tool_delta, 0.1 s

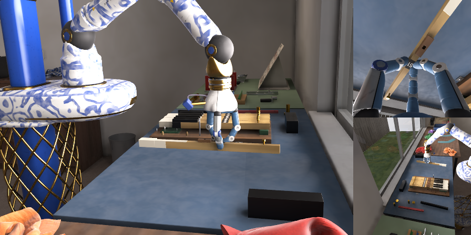R 108 298 943, 0 100 -1, 33 0 94, 6, tips 0 -16 145, 5 7 142, -6 7 142. Base. Camera 1137, -1 23 97, 100 5 0

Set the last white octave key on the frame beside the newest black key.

R506529452500500499508t500524485i478484481m522484481 B500500500
